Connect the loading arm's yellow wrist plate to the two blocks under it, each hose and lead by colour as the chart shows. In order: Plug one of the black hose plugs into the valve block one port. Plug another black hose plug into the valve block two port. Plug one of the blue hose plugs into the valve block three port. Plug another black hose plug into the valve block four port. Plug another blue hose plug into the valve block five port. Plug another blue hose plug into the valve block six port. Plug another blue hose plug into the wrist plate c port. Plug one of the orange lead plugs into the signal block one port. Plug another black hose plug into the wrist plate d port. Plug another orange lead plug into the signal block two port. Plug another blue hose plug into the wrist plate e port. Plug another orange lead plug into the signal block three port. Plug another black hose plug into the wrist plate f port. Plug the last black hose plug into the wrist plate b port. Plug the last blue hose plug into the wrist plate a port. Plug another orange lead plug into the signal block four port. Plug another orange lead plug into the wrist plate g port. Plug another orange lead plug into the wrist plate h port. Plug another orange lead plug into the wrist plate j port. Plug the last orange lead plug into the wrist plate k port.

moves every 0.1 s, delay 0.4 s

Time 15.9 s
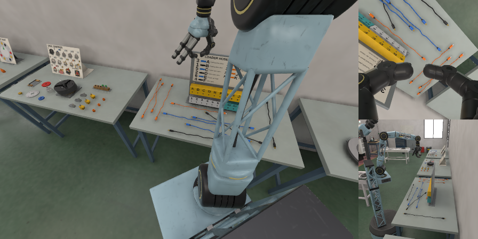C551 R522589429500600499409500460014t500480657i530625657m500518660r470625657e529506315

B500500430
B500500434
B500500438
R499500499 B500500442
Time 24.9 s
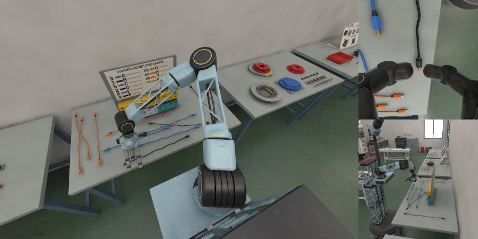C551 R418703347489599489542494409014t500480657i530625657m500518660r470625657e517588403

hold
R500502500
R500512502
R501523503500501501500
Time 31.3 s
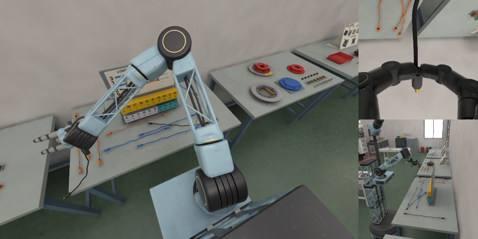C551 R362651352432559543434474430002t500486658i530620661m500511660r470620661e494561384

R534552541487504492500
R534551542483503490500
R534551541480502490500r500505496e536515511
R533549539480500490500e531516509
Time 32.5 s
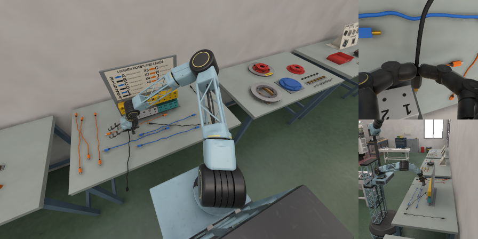C551 R402712399463593506415469458002t500486658i530615665m500511660r470615665e527589404

hold
Ri500503498r500499500
hold
hold
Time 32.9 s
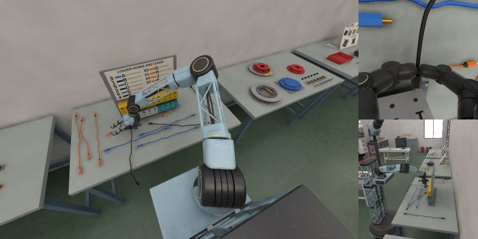C551 R403717406466594499415469458002t500486658i530616664m500511660r470620661e527596406

hold
hold
hold
hold
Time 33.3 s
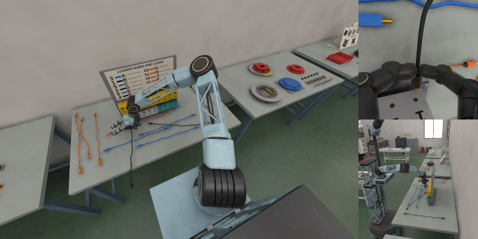C551 R403717406466594499414469458002t500486658i530618662m500511660r470615665e527595406

R499499503497498498500
R497497507495497497500
R495497512495498498500i500499500r500505496
R493498514497499499500
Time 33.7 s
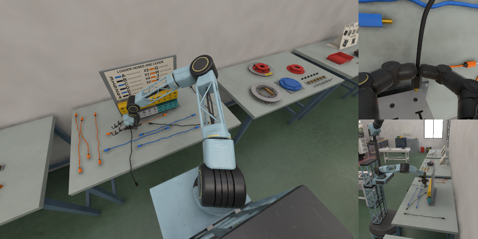C551 R403717406466594499414469458002t500486658i530619662m500511660r470614666e527595406

R496499509498499499500i500498501
Ri500497503
R500499500
hold
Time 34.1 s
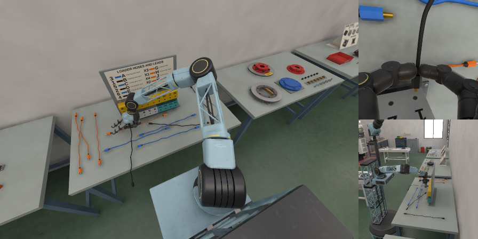C551 R402716408469595493415469458002t500486658i530619662m500511660r470614666e527599407

Ri500502498
hold
R501500501
hold
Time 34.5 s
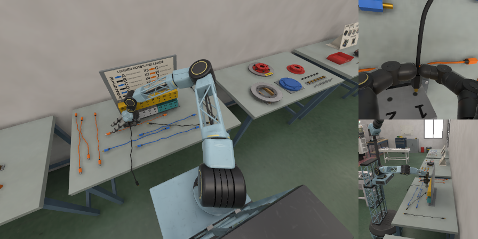C551 R401716411470595491415469457002t500486658i530617664m500511660r470615665e526601407

hold
hold
hold
hold
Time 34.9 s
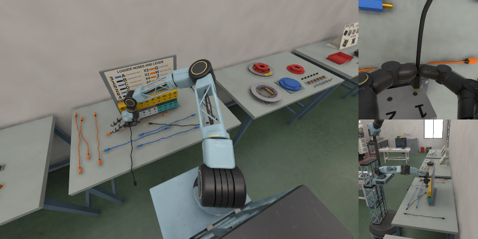C551 R401716411470595491415469457002t500486658i530614666m500511660r470615665e526601407

hold
hold
hold
hold
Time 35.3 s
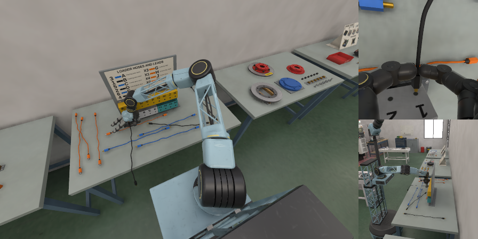C551 R401716411470595491415469458002t500486658i530614666m500511660r470615665e526601407

R499500501500501500500
R499500502
R498500503
R498500505
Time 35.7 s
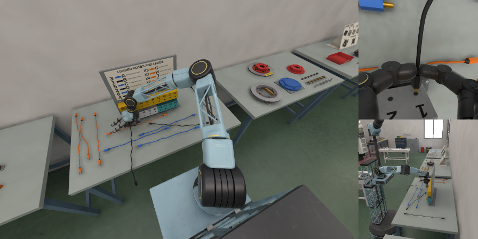C551 R401716411470595491415469458002t500486658i530614666m500511660r470615665e526601407

R498499505
R498499505
R498499503503500502500
R497499502507500503500e501491498
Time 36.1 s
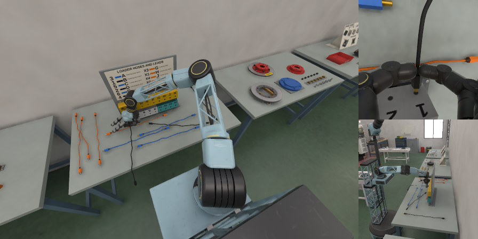C551 R400716412470595492415469458002t500486658i530614666m500511660r470615665e525602407

R498498501509500504500t500504498m500493496
R498498502508500504500t500505498i500504497r500503498
R498498506505500503500m500492496
R496498510t500506497m500492496
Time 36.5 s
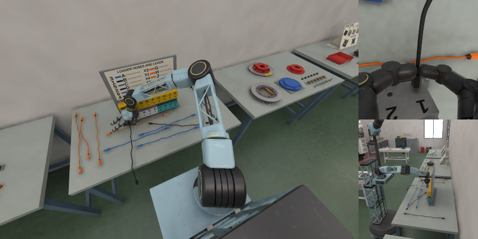C551 R399716413468595494415469458002t500486658i530614666m500511660r470615665e525600407

R494499511t500507496m500491495
R493499511m500490495
R495497510t500508495m500490494
R497495509m500489494
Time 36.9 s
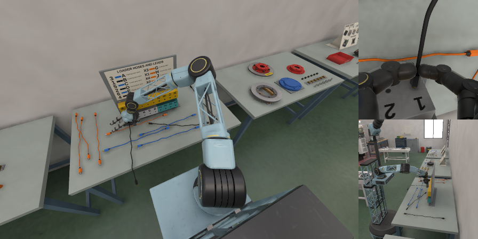C551 R399715414464593503416469455002t500485659i530616665m500510660r470617664e525596406

R498497509t500509495m500488493
R498498509
R499498506t500510494i500499501m500487492r500499501
R499498503m500486491
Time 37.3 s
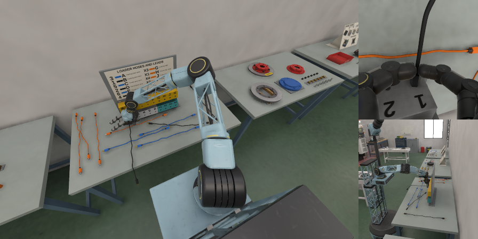C551 R398716416465594502416469455001t500485659i530618663m500509660r470618663e524597407

R500498502t500511494m500485491
hold
Rt500512493i500499501m500483490r500499501
R499498502
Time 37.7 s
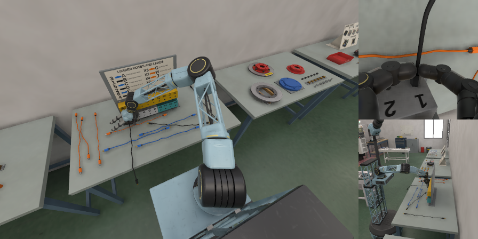C551 R398716416464593502416469455001t500485659i530617663m500510660r470618663e524597406

Rt500513492i500498501m500481488r500498501
hold
Rt500514491i500499500m500480487r500499501
Rm500479486r500495503
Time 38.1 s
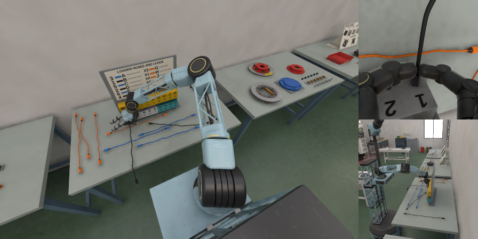C551 R398716416464593503416469455001t500486659i530617664m500510661r470617664e524597406

hold
Rt500515490m500478485r500498502
Rt500512492i500509493m500483489r500504498
R499498500t500503496i500508494m500495495r500509493
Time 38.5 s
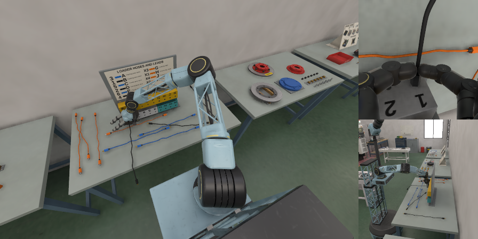C551 R398716416464593503416469455001t500486659i530610669m500510661r470615665e524597406

Rt500496499i500516487m500506499r500509493
R500498499t500494499i500513489m500508499r500511491
R501498499t500494499i500510492m500510500
R501498498i500507494m500505501r500505496
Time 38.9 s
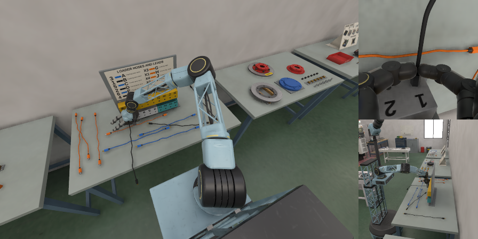C551 R398716416464593503416469455001t500486659i530610669m500510661r470614666e524596406

R502492494t500499500i500505496r500503497
R503482489i500503497e506488497
R506476475500501499500e504475493
R509475459500504497500e497461487
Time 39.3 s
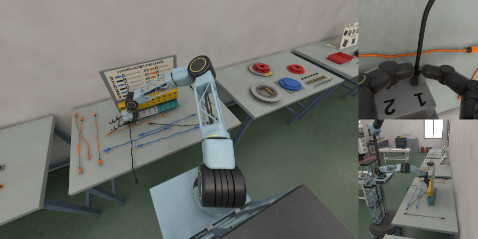C551 R398715416464593503416469455012t500481658i530619662m500516660r470622660e524596406

R511481445501506495500e488455483
R514490437502508494500e480457481
R517498435502509493500e473464481
R518501435501510492500e469471482
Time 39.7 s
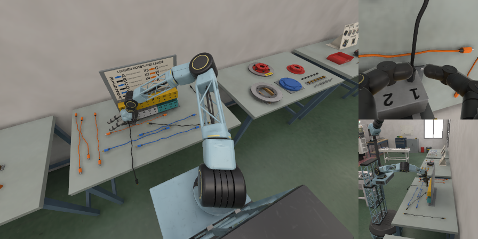C551 R399709410464593503416470455015t500480658i530624658m500518660r470625657e526590404

R517503435500510491500e465478483
R517504435500510491500e462484484
R517504435500509491500e461489485
R516504437500508492500e461493486
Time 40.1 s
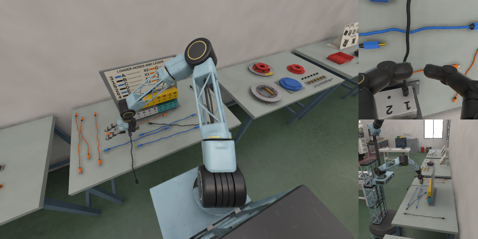C551 R405704386472595510409477464015t500480658i530624657m500518660r470625657e518572397

R514503446500506494500e466496488
R511503457500504496500e474499491
R507502474
hold
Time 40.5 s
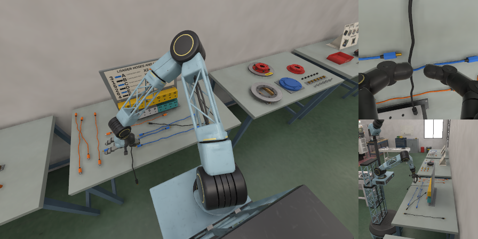C551 R413705359484598514403488478015t500480658i530624657m500518660r470625657e504564390

R500500499499500499500
hold
hold
R501520503500503500500
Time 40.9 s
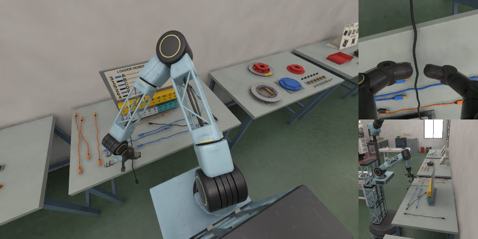C551 R418706341491598516401493484015t500480658i530624657m500518660r470625657e492563386

R502539505499505500500e484531511
R501545504e483537513
R501537502500501500500e486532511
R501526500
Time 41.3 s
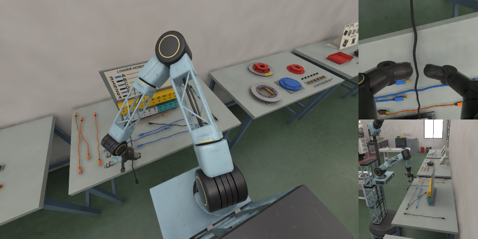C551 R418706341492599515401494484015t500480658i530624657m500518660r470625657e492563386

R500519500t500502500m500498500
R500511500t500505500m500495500
R501505500m500495500
Rt500504500m500495500
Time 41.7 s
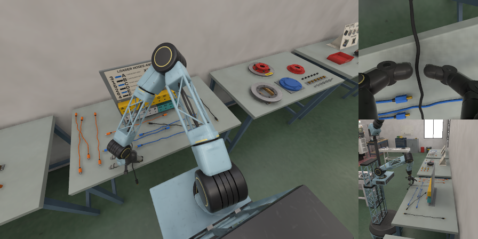C551 R418724342493599514401494489015t500480658i530624657m500518660r470625657e484579391

R500501499t500504500m500495500
Rm500495500
Rt500504500m500495500
Rt500504500m500494500
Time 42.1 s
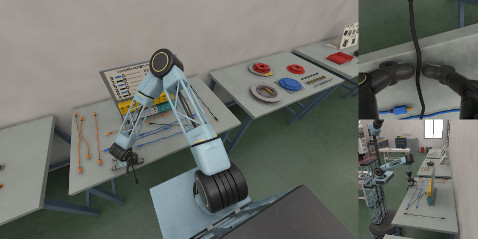C551 R418728342492599515401494489007t500484658i530624657m500514660r470625657e483581391

Rt500504498i500499501m500492496r500498501
R500501500t500512492i500494505m500480487r500493506
R500501500t500519487i500493506m500470477r500493506
R500499500t500521486i500492506m500468475r500492506
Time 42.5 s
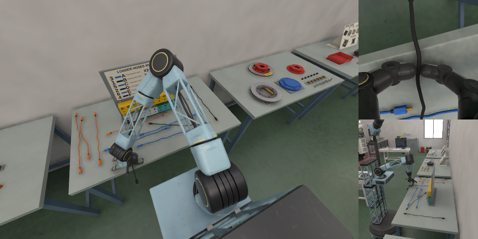C551 R418728342492599515401494489003t500485658i530624657m500511661r470625657e483581391

R500495500t500520487i500492506r500492506
R499485500500502500500t500517489i500492506m500472481r500492506
R498474501500506500500t500514492i500492505m500476485r500492505e509480495
R495463504500514500500t500510494i500492505m500481489r500492505e512474492
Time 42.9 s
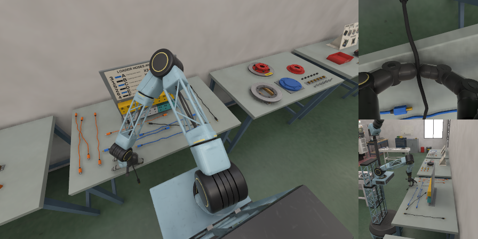C551 R418728342492599515401494489000t500487657i530620661m500510660r470620661e483581391

R492457506500522500500i500492505m500482490r500492505e511471489
R486456507500528500500t500512493i500492505m500479487r500492505e507472487
R481461507500531499500t500514491i500492505m500476484r500492504e500478487
R473473506500531499500t500516490i500493504m500474482r500492504e488490489
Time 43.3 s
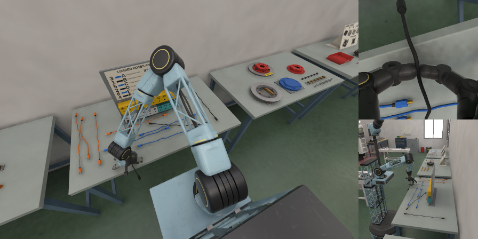C551 R418722342493599515400494493000t500487657i530611668m500510660r470611668e485576390

R466485503500531499500t500518488m500471479r500494503e477501491
R463500501500531500500t500520487i500498501m500469477r500496502
R464512500500530500500
R470525500500530500500e465525495
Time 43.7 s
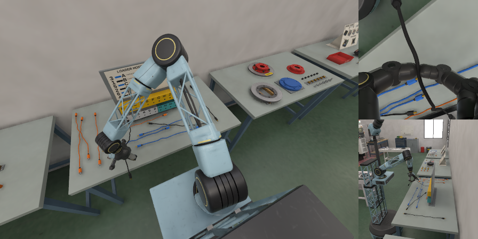C551 R413705345498599517405493530000t500487657i530601674m500510660r470601673e488565385

R477534500500530500500e468530498
R486541500500528500500e472531499
R492542499500524501500i500499500e478529500
R497537499501516501500e484525501
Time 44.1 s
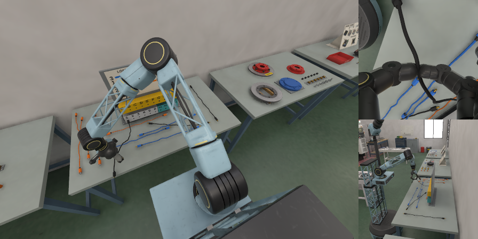C551 R399703346507599515427494569000t500487657i530597676m500510659r470595676e476568381

R499528500501507501500
R500515501500502501500t500514491i500507496m500476484r500506497
R501505500t500503497i500513493m500492495r500517491
Rt500495500i500521486m500506500r500522487
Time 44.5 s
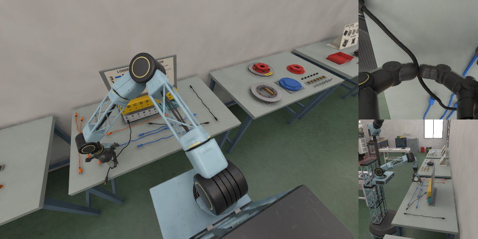C551 R392722345513599511464495593000t500487657i530596676m500510659r470595676e463584381

R501500502t500493501i500512492m500509501r500520487
R501498501t500493501i500517487m500510501r500514489
R500496500i500509492m500506501r500509492
R500485499t500498500i500506495m500501500
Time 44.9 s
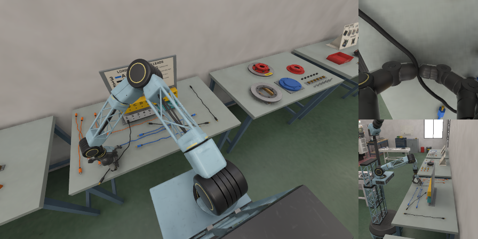C551 R391727345512599512468493594001t500486657i530607670m500510659r470605671e461586381

R500470499t500501500e510481498
R500453499t500501500i500504496e516471497
R500446500i500503497e518467495
R500461500i500503497r500501500e513476496
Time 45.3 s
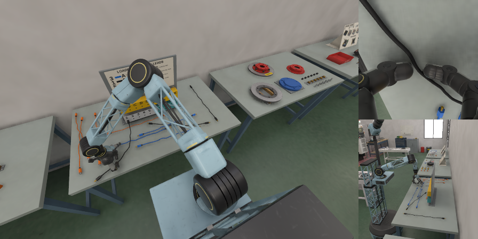C551 R391726346513599511467494594017t500479658i530624658m500519660r470622659e462584381

R501484500i500503497e505492498
hold
Ri500504496
R501499501500499500500
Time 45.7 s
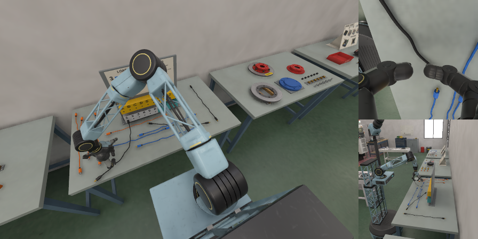C551 R391709346512599511468494594015t500480658i530623659m500518660r470624657e467574379

R506500509500495500500
R512500519500489500500
R518500528501481500500e523498513
R522499533501475499500e529498516
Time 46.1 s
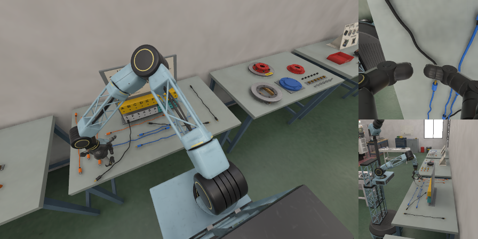C551 R391705346513599511467494594015t500480658i530622659m500518660r470625657e469572379

R523500535501471499500e533497516
R523500536500470499500e535496514
R522500534501469500500e535496513
R521500532501469500500e535496512
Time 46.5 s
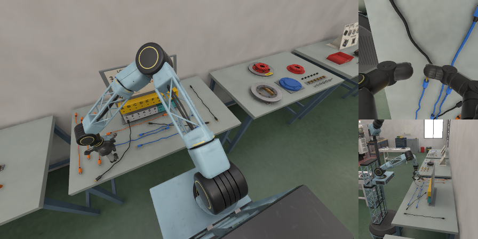C551 R396705353511599513453494588015t500480658i530622659m500518660r470625657e475571382

R520500530501469500500e535497511
R520500530501469499500e536498510
R520500530501469500500e537498509
R520500530501469500500e538499508
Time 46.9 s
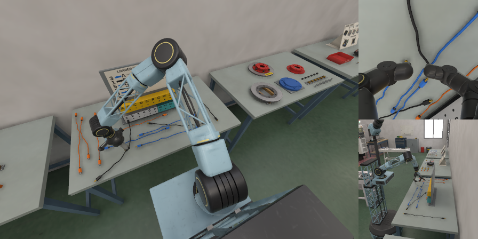C551 R405705367505598517420494559015t500480658i530622659m500518660r470625657e489570388

R520499529502469500500e539500508
R519500529502469500500e539502507
R518500528501470501500e539503506
R519501529501470501500e540505506
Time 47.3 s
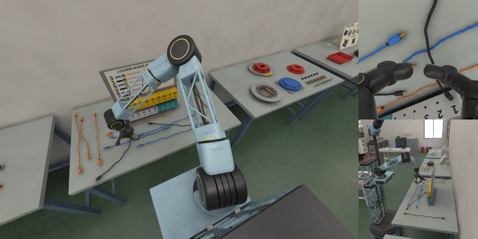C551 R413705380497598519402494517015t500480658i530622659m500518660r470625657e504569393

R519500529501471501500e539506505
R519500528501472500500e538509505
R518500527501474500500e537512505
R518500528501475501500e539519506
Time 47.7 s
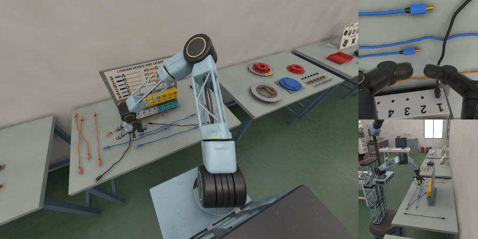C551 R421705392489598517404494472015t500480658i530622659m500518660r470625657e521570396

R518501529500475501500e541525507
R520501530500475501500e539524505
R520501531501476501500e535522503
R520501531501479501500e529524503
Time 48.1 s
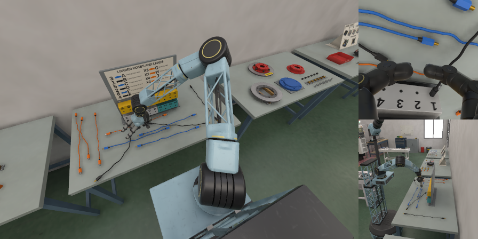C551 R429705403482598512424494436015t500480658i530622659m500518660r470625657e537573398

R520501531501482500500e526522502
R515501524501488500500
R507500512
R501500502500499500500
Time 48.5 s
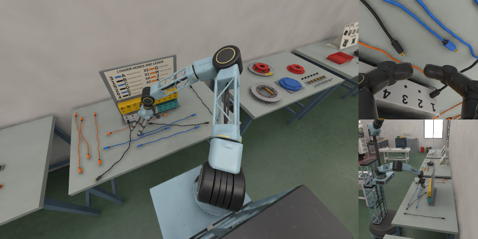C551 R437706415478597505452494413015t500480658i530622659m500518660r470625657e553583400

R500500500
hold
R501500500
hold
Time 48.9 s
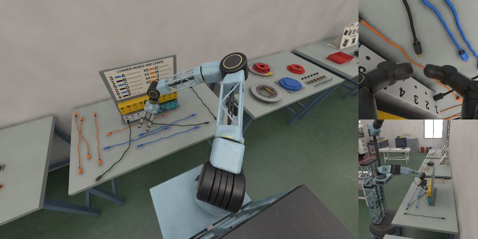C551 R443706425477597501468494405015t500480658i530622659m500518660r470625657e561590400

R499500499
R499500499
hold
hold
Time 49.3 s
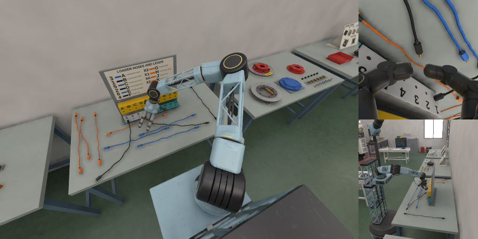C551 R443706425477597501469494405015t500480658i530622659m500518660r470625657e561590400

R501521500500498500500t500498500m500501500
R501541500501497500500e494522508
R500547500e494527509
R501537500e494523507
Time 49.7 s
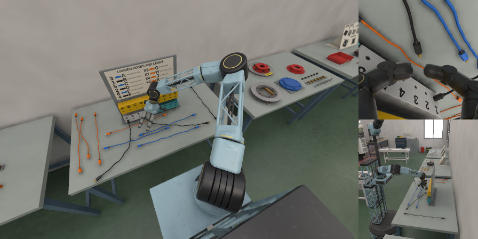C551 R443706425477597501468494405015t500480658i530622659m500518660r470625657e561590400

R501527499e495516505
R500519500500500500500t500502500i500503498m500498500e497510503
R500511500t500506500m500495500e497506502
R500505500m500495500e499503501
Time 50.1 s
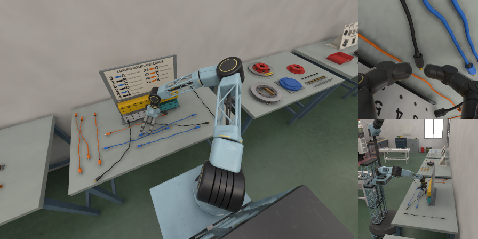C551 R443719425477597501471494404017t500478658i530622659m500519660r470625657e559597403

Rm500495500e501500500
Rt500503501m500495500
Rt500503501m500495500
Rt500503500m500495499
